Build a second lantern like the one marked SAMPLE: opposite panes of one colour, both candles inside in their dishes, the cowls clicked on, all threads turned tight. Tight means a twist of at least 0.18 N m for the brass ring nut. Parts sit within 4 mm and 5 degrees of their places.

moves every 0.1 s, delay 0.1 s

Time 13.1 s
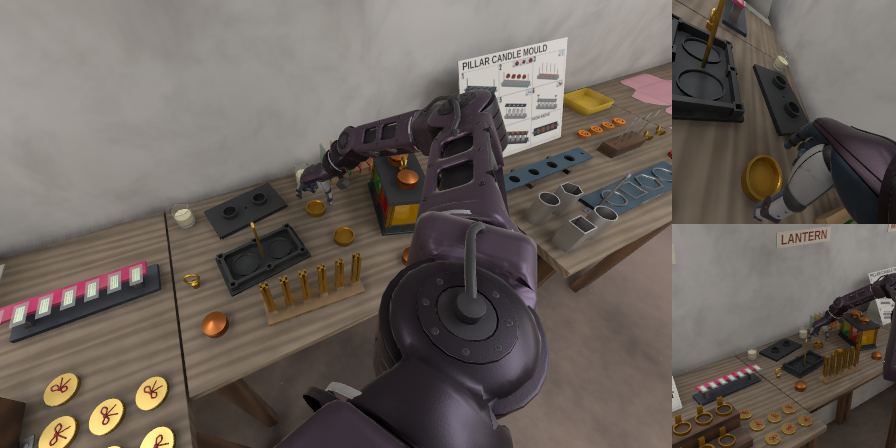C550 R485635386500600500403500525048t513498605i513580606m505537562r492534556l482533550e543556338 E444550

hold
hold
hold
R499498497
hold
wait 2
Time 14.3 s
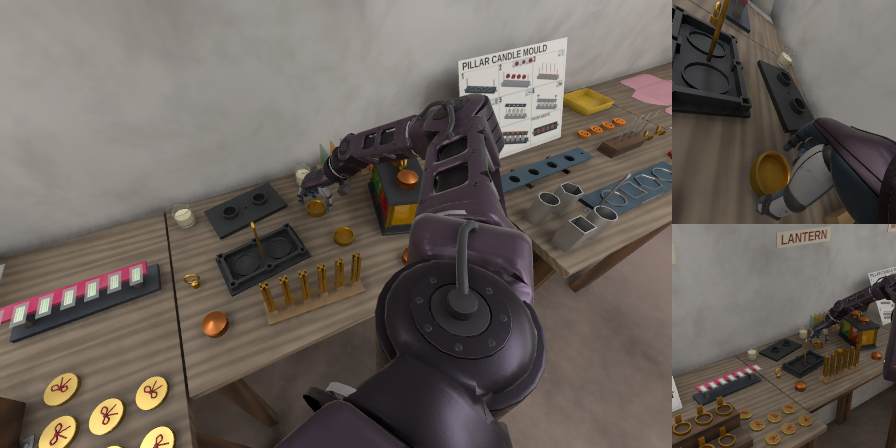C550 R485640385500600501403500525041t513503605i513576606m505537562r492534556l482533550e542557339 E444550

R500503499t500504500i500496500
Rt500503500i500496500
Rt500503500i500496500
Rt500503500i500496500
R499499499t500499500i500496500
Rt500499500i500499500
R499498499t500507500i500493500m500500499r500500499l500500499
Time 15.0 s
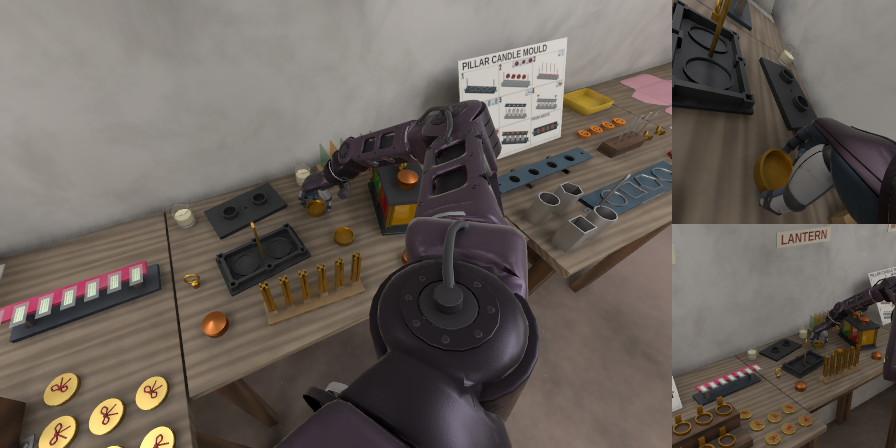C550 R485641385500600501403500525033t513507605i513569606m505537562r492534556l482533550e542559339 E444550

R500493499t501515499i501487498m500500497r500500497l500500498
R499487497t501520498i502482497l501500498
R493482487t501518498m500500497l501500498
R485479476499499500500t501520497i502481497m500500497r500500498l501501498
R479478467r500500498
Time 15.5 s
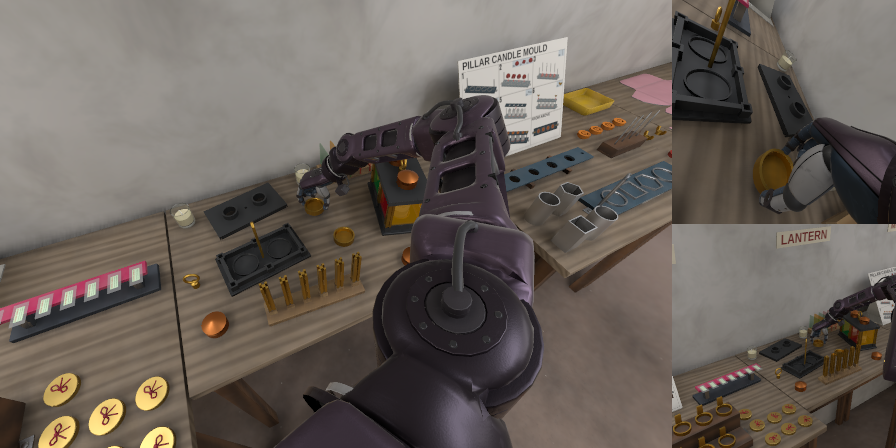C550 R484637382500600501403500525030t513509605i513567605m505537559r492534553l482533548e544557338 E444550

R476479462m500500497r500500498l500500498
R475484459500499500500r500500498l500500498
R474490458
R474498458500499500500m500500498r500500498l500500498
R475505460500499500500
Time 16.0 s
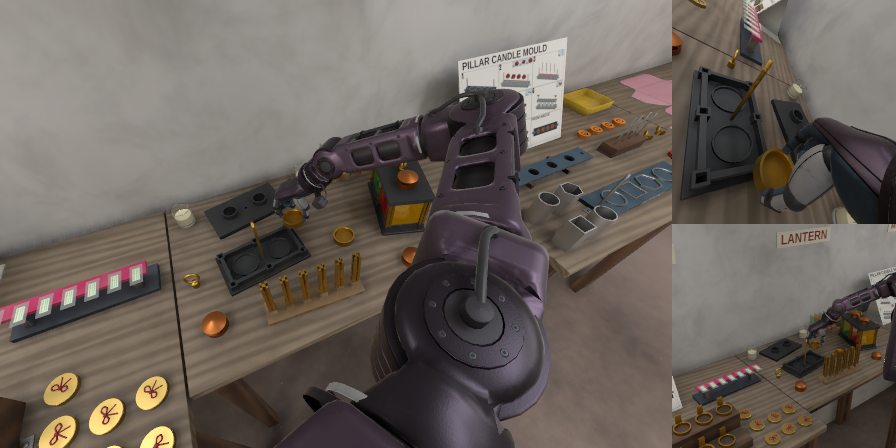C550 R472629364500600500403500523030t513509605i513567606m505537555r492534550l482534545e549554336 E444550

R480510468
R485512476499499500500m500501498r500501499l500501499
R493509487
R497504494
hold
